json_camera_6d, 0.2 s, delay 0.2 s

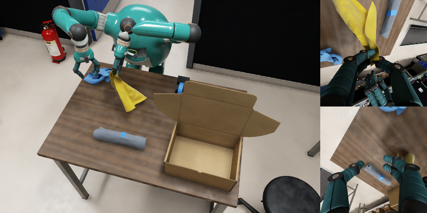R -351 -161 1258, -3 64 77, 86 -37 35, 44, tips 0 -31 146, 12 30 147, -12 30 147. L -220 -168 1252, -33 80 50, -13 49 -87, 0, tips 0 0 143, 12 -4 148, -12 -6 147. Base. Camera 1184, 1 -60 -80
{"right": {"position": [-0.351, -0.161, 1.258], "rotation": [-0.506, -0.671, 0.542, 0.862, -0.372, 0.345], "gripper": 0.044, "thumb": [0.000, -0.031, 0.146], "index": [0.012, 0.030, 0.147], "middle": [-0.012, 0.030, 0.147]}, "left": {"position": [-0.220, -0.168, 1.252], "rotation": [0.934, 0.352, 0.060, -0.128, 0.485, -0.865], "gripper": 0.000, "thumb": [0.000, 0.000, 0.143], "index": [0.012, -0.004, 0.148], "middle": [-0.012, -0.006, 0.147]}, "base": [0.000, 0.000, 0.000]}

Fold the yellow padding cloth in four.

{"right": {"position": [-0.351, -0.161, 1.258], "rotation": [-0.506, -0.671, 0.542, 0.862, -0.372, 0.345], "gripper": 0.045, "thumb": [0.000, -0.032, 0.146], "index": [0.012, 0.030, 0.147], "middle": [-0.012, 0.031, 0.147]}, "left": {"position": [-0.220, -0.168, 1.252], "rotation": [0.934, 0.352, 0.059, -0.129, 0.485, -0.865], "gripper": 0.000, "thumb": [0.000, -0.021, 0.129], "index": [0.012, 0.019, 0.135], "middle": [-0.012, 0.015, 0.136]}, "base": [0.000, 0.000, 0.000]}
